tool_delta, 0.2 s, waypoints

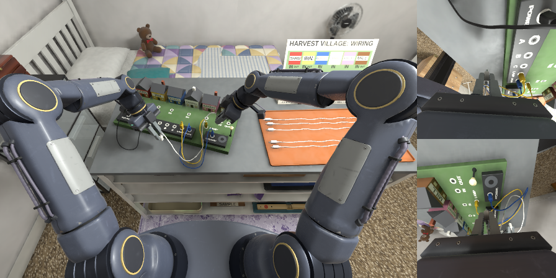R 43 553 494, -50 86 14, -29 0 -96, 11. L -198 605 453, 42 88 -24, 50 0 87, 11. Base. Head 0 54. Camera 696, 0 81 58, 100 0 0

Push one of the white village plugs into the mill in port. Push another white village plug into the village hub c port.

R512460520510500516489 L503542494502496503489
